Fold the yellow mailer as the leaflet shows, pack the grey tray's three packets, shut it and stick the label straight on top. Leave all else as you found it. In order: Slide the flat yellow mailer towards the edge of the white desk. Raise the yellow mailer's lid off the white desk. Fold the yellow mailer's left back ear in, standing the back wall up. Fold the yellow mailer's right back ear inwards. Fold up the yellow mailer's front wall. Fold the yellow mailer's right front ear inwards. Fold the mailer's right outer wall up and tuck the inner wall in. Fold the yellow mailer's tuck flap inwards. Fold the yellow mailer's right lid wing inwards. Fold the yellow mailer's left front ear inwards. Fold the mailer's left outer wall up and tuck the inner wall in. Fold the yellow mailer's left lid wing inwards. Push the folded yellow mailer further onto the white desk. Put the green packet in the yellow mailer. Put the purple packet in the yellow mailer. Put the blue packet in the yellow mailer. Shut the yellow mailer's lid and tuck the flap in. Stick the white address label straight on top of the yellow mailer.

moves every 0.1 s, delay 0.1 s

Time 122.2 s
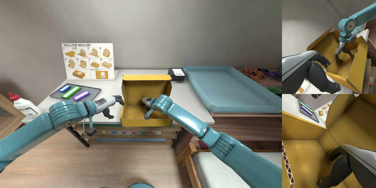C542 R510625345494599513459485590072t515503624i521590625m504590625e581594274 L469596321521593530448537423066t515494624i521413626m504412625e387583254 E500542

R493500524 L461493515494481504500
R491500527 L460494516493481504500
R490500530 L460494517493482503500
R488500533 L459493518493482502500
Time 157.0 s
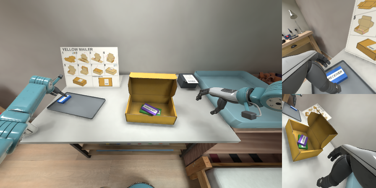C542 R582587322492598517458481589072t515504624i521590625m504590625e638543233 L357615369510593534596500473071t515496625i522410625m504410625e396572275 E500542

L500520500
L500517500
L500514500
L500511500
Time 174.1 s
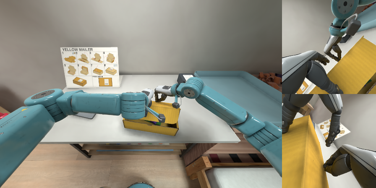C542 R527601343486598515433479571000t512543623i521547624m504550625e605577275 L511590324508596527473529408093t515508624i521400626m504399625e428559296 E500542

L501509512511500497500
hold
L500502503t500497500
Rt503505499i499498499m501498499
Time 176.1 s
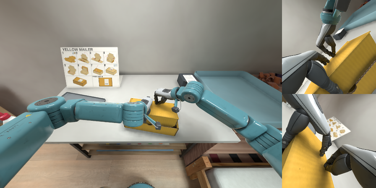C542 R527603339486598516434479572000t512546622i519550625m504552626e607578273 L511603324507597521470522407092t515507625i521400626m504399625e426565294 E500542

Rt506517492i501485493m500491495
Rt507518492i502484493
R500503500499500500500t506518491i499484492
Rt506519491m502491495 Lt500497500
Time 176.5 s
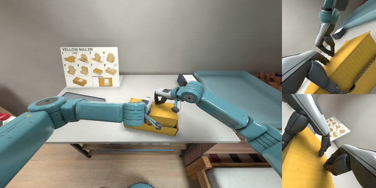C542 R527603339486598516434479572000t511547622i520549625m503551625e606579273 L511604323507598520470522407092t515507625i521400626m504399625e427565294 E500542

Rt507520491i499484492
Rt506520490
Rt506521489i497485492m501490494
hold
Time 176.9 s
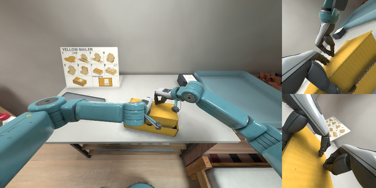C542 R527603340486598516435479573000t513549622i522547624m503551625e606578273 L511604324507598521470522407092t515507624i521400626m504399625e427565294 E500542

R500500500500500500500t506522488i497484491m502489494 Lt501497501
Rt506522488m502490495 L500500500
Rt506522486i499484491 L500500500
Rt505523486
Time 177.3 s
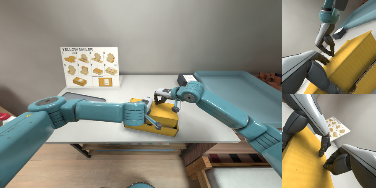C542 R527603340485598516435479573000t512549621i521546624m503552626e606578273 L511604323507598521470522407092t515506624i521400626m504399625e427565294 E500542

Rt505522486i500485492 L500499499499501500500
Rt504510493i503496498m502497497 L498494495497501501500
Rt502487500i504514503m500511501 L496489489494502502500t500499500
Rt501471502i504525504m501523501 L495486481493502502500
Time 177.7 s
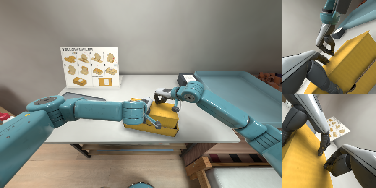C542 R527603340486598516435478573000t512549620i522546623m502552625e606578273 L511602322506598517469518407091t515505625i521400626m504399625e426565294 E500542

Rt500469503i502530504m500522502 L495488476492501503500t500501500
R501501499t501477502i500522501m501515500 L496493476493500503500t500502500
R504501498t502482503i499509500m501506500 L497500481495500502500
R511495497t503486503i498502499m501502499 L498512487497500501500
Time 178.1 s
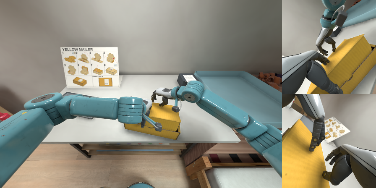C542 R527602340485598516435478572035t513525621i524576627m502575626e607578273 L509598312503600507467508406092t515506625i521400626m504399625e427562295 E500542

R517489496t503488503m501500500 L498522492498500501500e498509497
R523487497500500500500t501497501i499499499 L499523495498500501500e498508497
R527490497t500504500m501499500 L499520497498500501500m500501500
R531492497t499506500 L500515499i500500499
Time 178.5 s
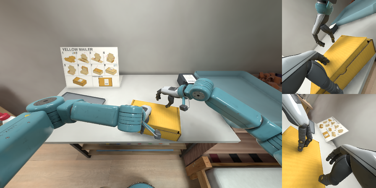C542 R535599338486598515435479573048t516513624i522575626m503575626e611575270 L508605309502600505467505406092t515507625i521400626m504399625e426565294 E500542

R534494497i499499500 L500511499
R534495497t500503500 L500506499499500500500
R531496498 L500503500i500499500
R528496500 L500503503m500503501
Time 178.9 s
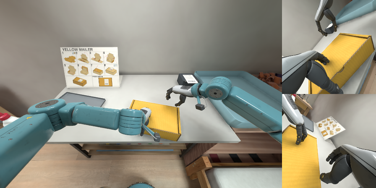C542 R549596337486598515435479573041t515518624i521575626m504575626e620570263 L508609309501600504467505406093t515507625i521400625m504398625e426568293 E500542

R524496501500501500500 L500503508
R522497501 L499503518
R521498501500502500500 L499503528
R520498502500503500500 L499503535m500497501
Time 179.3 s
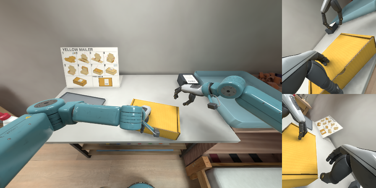C542 R559594337486598516435479573041t515519624i521574626m504575626e625566258 L508609314502600505466505406090t515507625i521399625m504403625e425567293 E500542

R520497502501504500500 L499503537m500496501e500493503
R520497502501505501500 L499503531m500495501e501493503
R519498502501506501500 L499503522m499495501
R518498502501507501500 L500501512m499495500
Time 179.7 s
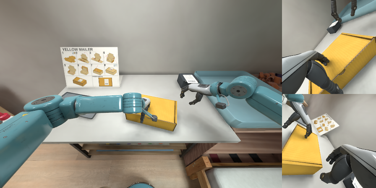C542 R567593337486597518440477577041t515519624i521574626m504575626e629563253 L508608327501600505467505406091t515507625i521399625m505402625e425564294 E500542

R518497503501507501500 L500498505m499495500
R517498503502508501500 L500489502
R516498503502509501500 L499480501
R515498503502510501500 L496481504499503500500
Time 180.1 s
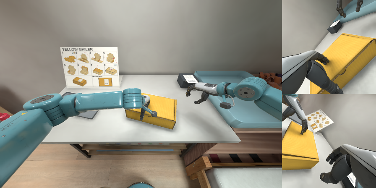C542 R575592338487597522450475583041t515519624i521574626m504575626e632560248 L508605328501600504467504406094t515507625i521399625m504397626e426563294 E500542

R514498504502510501500 L492487509499506500500m500502500
R513499504503511501500 L485492517499511500500
R512499504503512501500 L479493523499516501500m500502500
R510498504503512501500 L473494528499521501500
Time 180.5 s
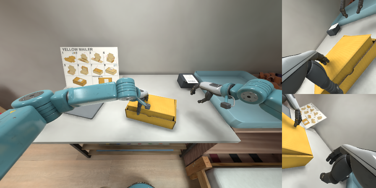C542 R581591340489595528466470589041t515519624i521574626m504575626e633558244 L502600335501600502452502412093t515507625i521399625m504399626e419558294 E500542

R509499505503511501500 L470495532499523501500m500501500
R507500505503511501500 L468496534499524500500
R505500505502511501500 L469497535499525501500
R504500505502510500500 L468499535499525501500
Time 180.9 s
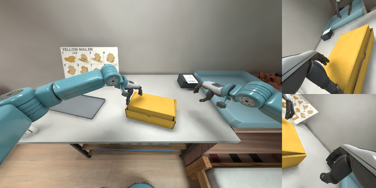C542 R585590343493594533481466592041t515519624i521574626m504575626e633560244 L489598349500600500425499433092t515507625i521399625m504399625e412555292 E500542

R503500505502509500500 L471499532499524501500
L482500519500515501500
R501500501501502500500 L494500507
hold
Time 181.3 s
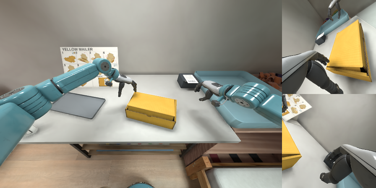C542 R586590344495593535489465593041t515519624i521574626m504575626e632562245 L481598357499600499413499451092t515507625i521399625m504399625e414554293 E500542

hold
hold
L506498483500491500500
L513495466501482499500
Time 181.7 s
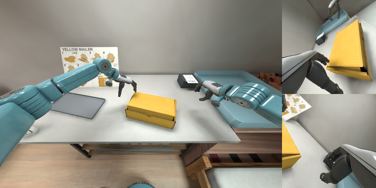C542 R586591344496593536489464593041t515519624i521574626m504575626e632562244 L482598355499600499415498447092t515507625i521399625m504399625e412554292 E500542

L517494457502478498500
L518495458501477498500e487495494
L520497458500477498500
L521497459500478499500
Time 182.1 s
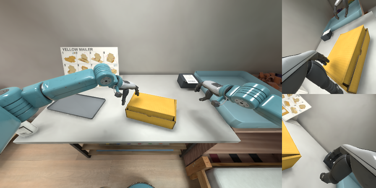C542 R586591344496593536489464593041t515519624i521574626m504575626e632562245 L488596340500600501433501426092t515507625i521399625m504399625e406553289 E500542

L521498462501481499500
L521499467501484499500
L521500473500489499500
L522501478500494500500
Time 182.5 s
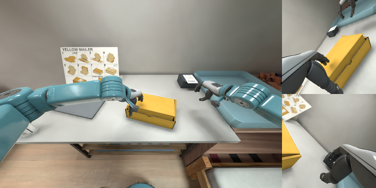C542 R586591344496593536489464593041t515519624i521574626m504575626e632562245 L498595323502600503456504410092t515507625i521399625m504399625e413555292 E500542

L522506483500497500500
L521513486
L514517491
L506517495e505507500
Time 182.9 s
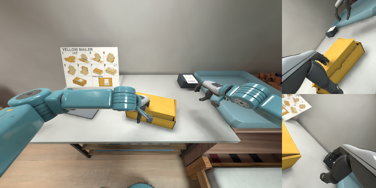C542 R586591344496593536489464593041t515519624i521574626m504575626e632562245 L506600317501600504459504409092t515507625i521399625m504399625e421559294 E500542

L501516497
L500516497
L500515498
L500513498
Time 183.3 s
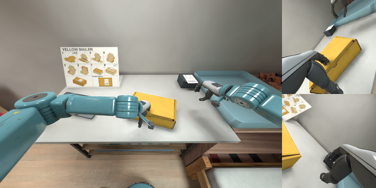C542 R586591344496593536489464593041t515519624i521574626m504575626e632562245 L507606316501600504458504409092t515507625i521399625m504399625e422562294 E500542

L499508499
Lm501501500
hold
L500501500
Lm500502500
L500504500
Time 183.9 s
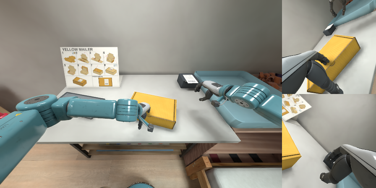C542 R586591344496593536489464593041t515519624i521574626m504575626e632562245 L506608316502600504458504409093t515507625i521399625m504399625e421563293 E500542

L500509500
L500510500m500502500
hold
Lm500501501
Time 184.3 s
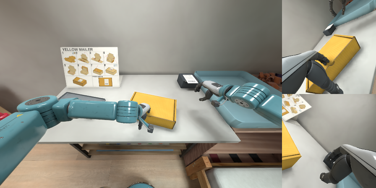C542 R586590344496593536489464593041t515519624i521574626m504575626e632562245 L507609316502600505458505409092t515507625i521399625m504400624e421564293 E500542

hold
Lm500501502
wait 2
L499511500
L499515500
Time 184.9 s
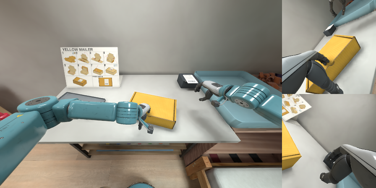C542 R586591344496593536489464593041t515519624i521574626m504575626e632562245 L507609316502600506458506409092t515507625i521399625m504400625e421564293 E500542

L499515499m500500502
hold
Lm501500503
hold
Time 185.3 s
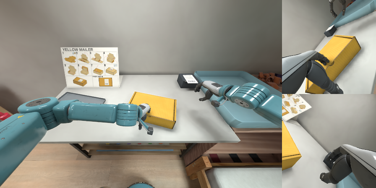C542 R586590344496593536489464593041t515519624i521574626m504575626e632562245 L507610317503600508459509409092t515507625i521399625m504400624e421565293 E500542

hold
Lm501500503
hold
Lm501500503
Lm501500503
L499514500
Lm501500503
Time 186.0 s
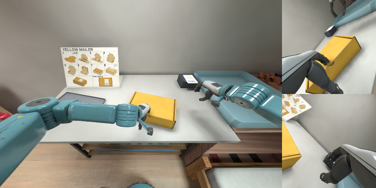C542 R586590344496593536489464593041t515519624i521574626m504575626e632562245 L507610317504600509459510409092t515507625i521399625m504400625e421565293 E500542

Lm501499503
hold
L499512500
L499508500
L499504500
L500501500
L500499500m501499501
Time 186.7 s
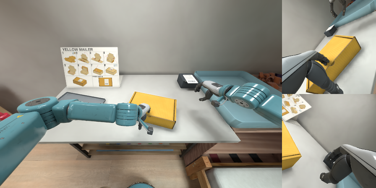C542 R586590344496593536489464593041t515519624i521574626m504575626e632562245 L507609316503600508459508409092t515507625i521399625m504399627e421565293 E500542

L500497500m501499500e501493502
L500497500
L500497500m500500498
L500498501m499501498
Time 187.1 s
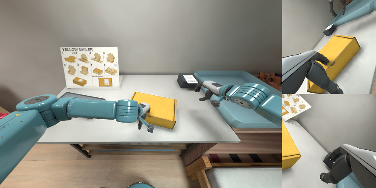C542 R586591344496593536489464593041t515519624i521574626m504575626e632562245 L506608316502600504458504409093t515507625i521399625m505398627e421563293 E500542

hold
hold
hold
L500493500
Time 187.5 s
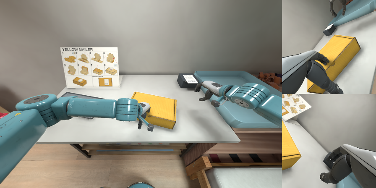C542 R586591344496593536489464593041t515519624i521574626m504575626e632562245 L506607316502600504458504409092t515507625i521399625m504400625e421562293 E500542

L500487500
L500485500
L500486499
L500491500
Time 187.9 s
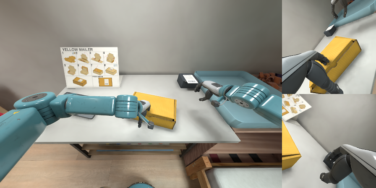C542 R586591344496593536489464593041t515519624i521574626m504575626e632562245 L506603316502600503458504409092t515507625i521399625m504399625e421560294 E500542

hold
hold
hold
L500507500
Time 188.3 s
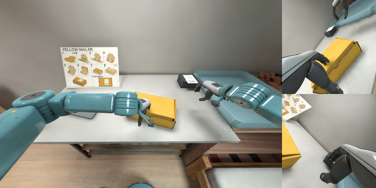C542 R586591344496593536489464593041t515519624i521574626m504575626e632562245 L506601316502600503458504409092t515507625i521399625m504399625e422559294 E500542

L500514500
L500517500
L500517500
L500517499
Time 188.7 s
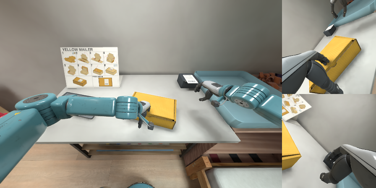C542 R586591344496593536489464593041t515519624i521574626m504575626e632562245 L506606316501600504458504409092t515507625i521399625m504400625e421562294 E500542

L500516500e500505499
L500511500
hold
hold
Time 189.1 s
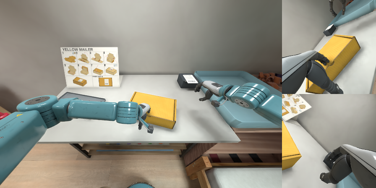C542 R586590344496593536489464593041t515519624i521574626m504575626e632562245 L507609316502600506458507409092t515507625i521399625m504400624e421564293 E500542

hold
Lm500498502
hold
Lm501498502
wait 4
Lm500498502
Lm500497502
hold
Lm501497501
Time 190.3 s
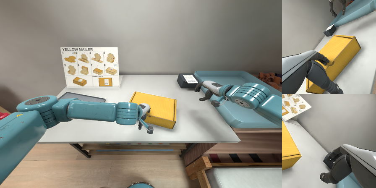C542 R586590344496593536489464593041t515519624i521574626m504575626e632562245 L507609316503600507459507409092t515507625i521399625m504400626e421564293 E500542

hold
hold
hold
hold
Lm501497501
hold
Lm501496501
hold
hold
hold
Lm500496500
hold
hold
hold
hold
hold
hold
Lm501496501
hold
Lm501496502
hold
hold
hold
hold
hold
hold
hold
hold
Lm500495500
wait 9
Lm501496501
hold
L500505501
L500501501
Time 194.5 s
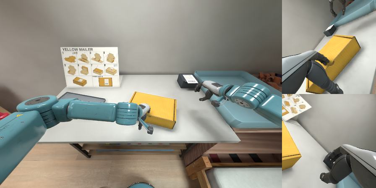C542 R586590344496593536489464593041t515519624i521574626m504575626e632562245 L507609316503600507459507409092t515507625i521399625m504399625e421564293 E500542

L500498501
L500494500
L500492500m500499500
L501491500m499502499
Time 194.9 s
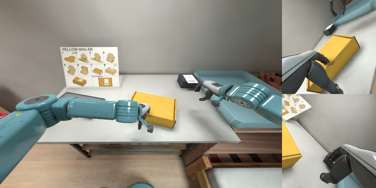C542 R586590344496593536489464593041t515519624i521574626m504575626e632562245 L506607316502600504458504409094t515507625i521399625m505396626e421562293 E500542

L501492500m499503499
L500492500m500503499
L500493500m500502500
L500493500
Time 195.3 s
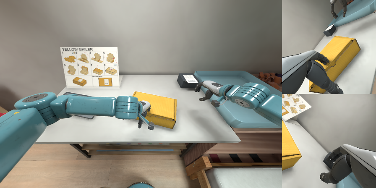C542 R586590344496593536489464593041t515519624i521574626m504575626e632562245 L506604316502600504458504409093t515507625i521399625m504399625e421560294 E500542

L500494500
L500494500
L500496500
L500498500
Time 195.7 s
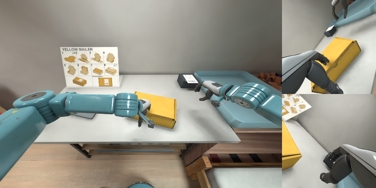C542 R586590344496593536489464593041t515519624i521574626m504575626e632562245 L506601316502600504458504409092t515507625i521399625m504399625e422559294 E500542

hold
hold
R507502515504504496500 L500504500
R514503531508507492500 L500508500
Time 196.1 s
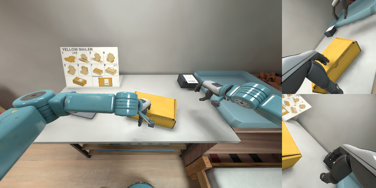C542 R586590345496593536489464593041t515519624i521574626m504575626e632562245 L506601316502600504458504409092t515507625i521399625m504399625e422559294 E500542

R516503539510509490500e484521521 L500510500
R517503539510509490500 L499509501
R517502539510510489500 L499508500
R517504539509511489500 L500509499
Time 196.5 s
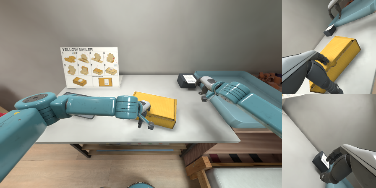C542 R595592363517586549496451587041t515519624i521574626m504575626e624573255 L506605316501600504458504409092t515507625i521399625m504399625e421562294 E500542

R517504540509511488500 L501510500
R517503540508511488500 L500509500
R517503540508511487500 L500509500
R515503537507511487500 L500509500
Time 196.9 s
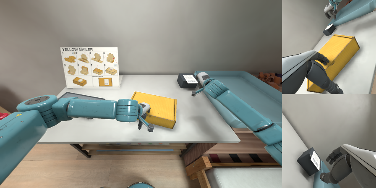C542 R602593378536577553500443582041t515519624i521574626m504575626e615578264 L506609316502600504458504409092t515507625i521399625m504399625e421563293 E500542

R509502523504507492500
R503501509502503497500
hold
hold
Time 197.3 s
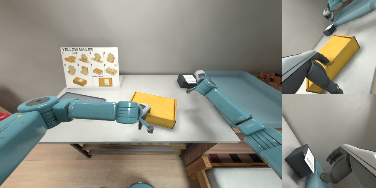C542 R605593386547570554501439579041t515519624i521574626m504575626e606581272 L507609316502600505458506409092t515507625i521399625m504400625e421564293 E500542

hold
R502513504507500500500t500505500i500494499m500494499 Lm500499501
R504526507515499501500t500509500e488520493 Lm500499502
R503533509518498501500t500504500i500494500m500494500e481524494
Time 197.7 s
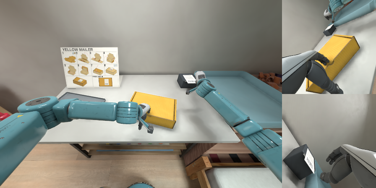C542 R606598388547564561501431572033t515523624i521570625m504570625e603585271 L507609316502600505458506409092t515507625i521399625m504400625e421564293 E500542

R503530510517498501500t500504500i500496500m500495500e476520500 Lm501499502
R502525511512499501500t500499500i500501500m500501500 L499506500m501499501
R502517512507499500500t501508499i500496499m500498499
R502508514504499500500t500501500i500498500m500498500
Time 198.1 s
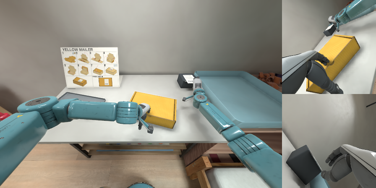C542 R607608393545552572501419558027t515526624i521567625m504568625e594590273 L507609316502600506458506409092t515507625i521399625m504400626e421564293 E500542

R501504515t500504500m500498500
R500501515t501511497i499493498m500495499
R500501516t500501500i500499500m500499500 Lm500498500
R500501516t499497501i500502501
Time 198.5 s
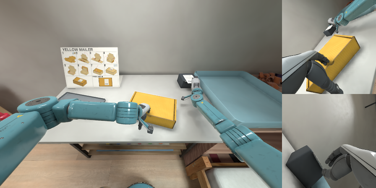C542 R607609399544551573501418557013t516535623i521561624m504564624e589585280 L506609316502600506459506409092t515507625i521399625m504400625e421565293 E500542

R500501515m500502501
R500500510
R500500504t500499500
Lm500498501
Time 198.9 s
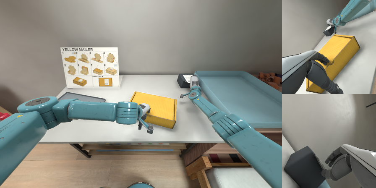C542 R607608403544551573501418557022t515529625i521566626m504565625e584580285 L507609316502600506458506409092t515507625i521399625m504400625e421565293 E500542

hold
hold
R500501501
Rt500503500i500496500m500497500
R500500501t500505500i500494500m500495500
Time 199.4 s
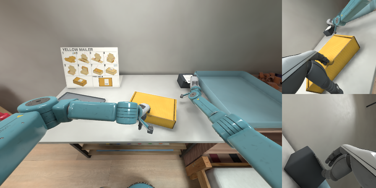C542 R607609403544551573501418557022t515529624i521566626m504565625e584580286 L506609316502600506458506409092t515507625i521399625m504399625e421565293 E500542

R500499501i500494500m500495500
R500499500501500500500t500504500i500494500m500495500
Rt500504500i500494500m500495500
R501500501501500500500t500504500i500493500m500495500
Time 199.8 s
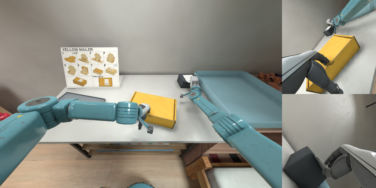C542 R607608403544551574501418557011t515533624i521559626m504560626e584580285 L506609316502600506458506409092t515507625i521399625m504399625e421565293 E500542

R501499501502500500500t500504500i500493500m500494500
R500498501t500504500m500494500 Lm500499502
Rt500505500
Rt500506500
